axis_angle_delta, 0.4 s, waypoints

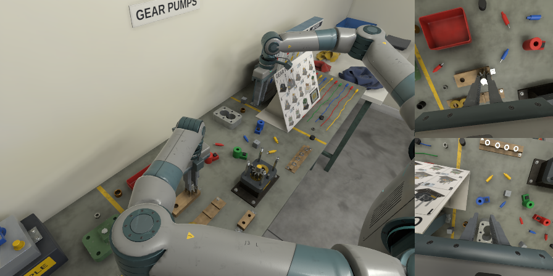R 662 -322 171, 0 0 -100, -3 100 0, 34. L 618 168 73, 0 0 -100, -9 -100 0, 19. Base. Camera 271 525 777, 45 -56 -69, -76 -65 4

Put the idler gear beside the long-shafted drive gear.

right position: 0.0 0.0 0.0
left position: 0.0 -0.1 1.7; rotation: -0.98 -0.19 0.10 0.1; gripper: 0.0
base: 0.0 0.0 0.0
